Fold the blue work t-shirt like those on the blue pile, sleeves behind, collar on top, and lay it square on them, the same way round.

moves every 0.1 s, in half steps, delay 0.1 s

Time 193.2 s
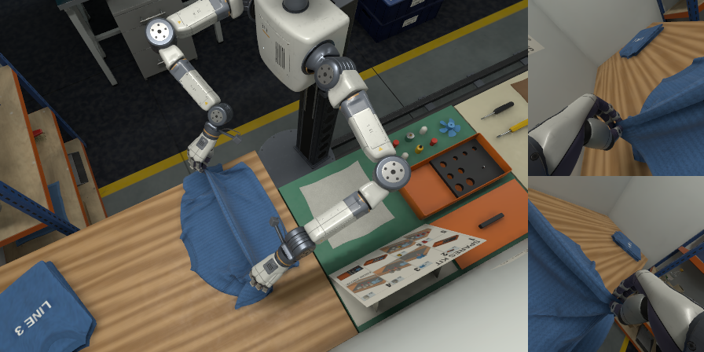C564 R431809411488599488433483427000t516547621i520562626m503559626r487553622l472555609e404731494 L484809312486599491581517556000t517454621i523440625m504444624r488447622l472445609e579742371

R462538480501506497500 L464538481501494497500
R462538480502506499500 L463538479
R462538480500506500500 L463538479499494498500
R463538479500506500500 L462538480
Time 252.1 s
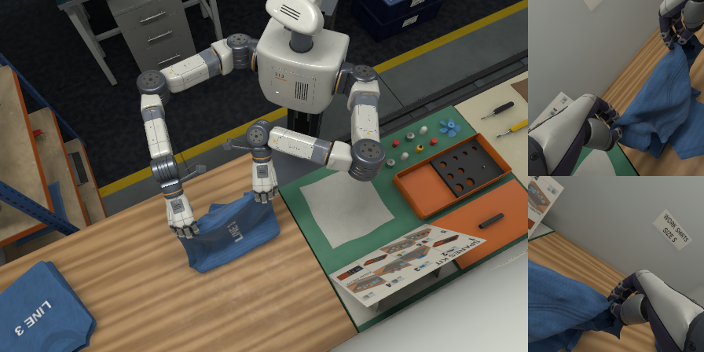C564 R432788346508597476531474408000t516545622i524556625m504556626r487550622l473551610e396753458 L485788376501599490493510599003t517457622i522438626m504440626r487446622l472445609e563744384

R500500500 L500500500
hold
hold
hold
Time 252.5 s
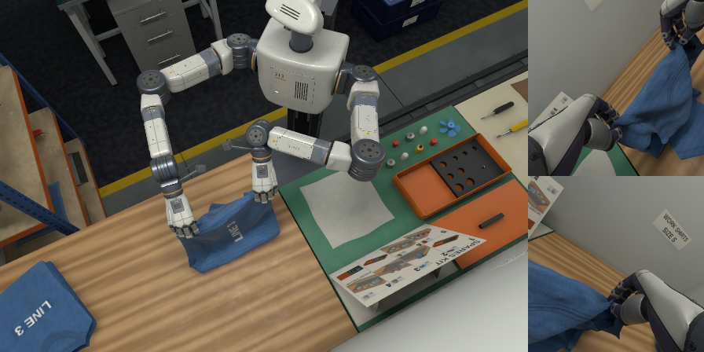C564 R432788346509597476531474408000t516545622i524556625m504556626r487550622l473551610e396753458 L485788376501599490492510599003t517457622i522438626m504440626r487446622l472445609e563744383

hold
hold
hold
hold
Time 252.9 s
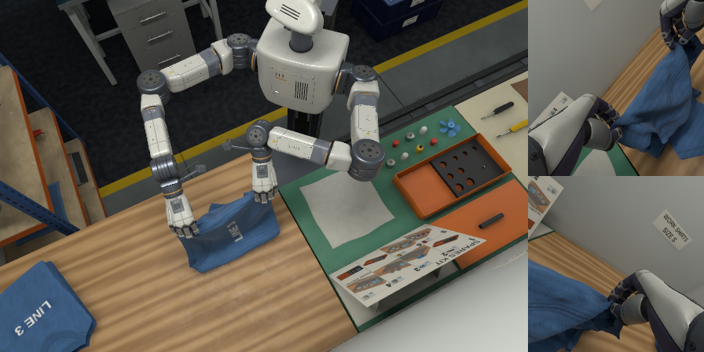C564 R431788346508597476531474408000t516545622i524556625m504556626r487550622l473551610e396753458 L485788376501599490492510599003t517457622i522438626m504440626r487446622l472445609e563744383

hold
hold
hold
R493514513497500500500 L494514512500502500500e492490503
R486526527 L487526526498504501500e487482506
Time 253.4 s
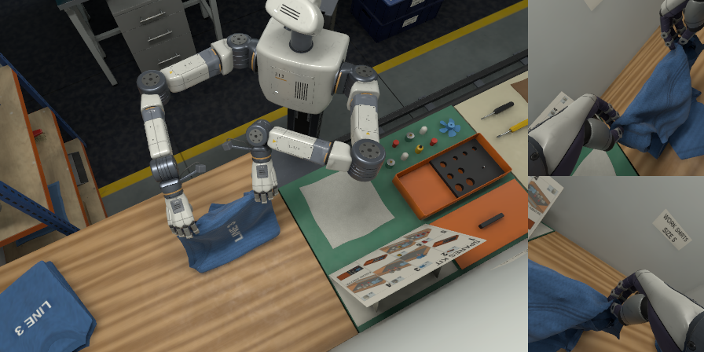C564 R431788346508597476531474408000t516545622i524556625m504556626r487550622l473551610e396753458 L485788376501599490492510599003t517457622i522438626m504440626r487446622l472445609e563744383

R480536536496500498500 L481534533497506500500e476476509
R479532535495500497500 L481534533497508500500e476478509
R481536533494500499500 L482536532497508500500e472490507
R482536532494500499500 L484536531497506500500e474504503
